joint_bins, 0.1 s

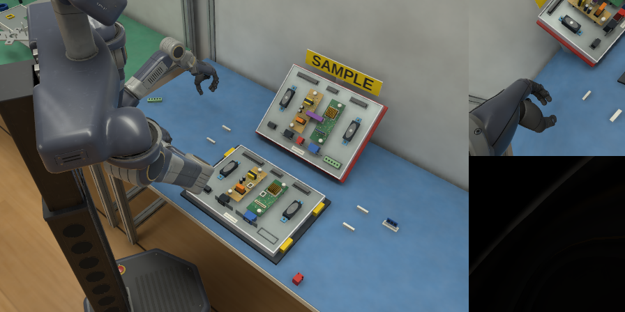R joints -44 39 -78 76 1 -88 92, 181 234 865, 0 0 -100, 90 43 0, 28, tips 15 25 124, 24 68 125, 6 69 125, -10 41 66, -21 39 59. L joints 92 16 -62 108 23 -79 -12, 416 400 953, 0 0 -100, -98 -21 0, 30, tips 15 -25 125, 23 -69 125, 7 -69 126, -10 -40 66, -21 -39 59. Torso joints 689. Base. Camera 61 -861 1978, 24 64 -73, 94 -34 1

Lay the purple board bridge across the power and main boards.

128 127 127 126 127 130 127 76 128 128 128 128 128 128 128 128 128 128 128 128 128 128 128 128 128 128 128 128 128 128 79 128 128 128 128 128 128 128 128 128 128 128 128 128 128 128 128 128 128 128
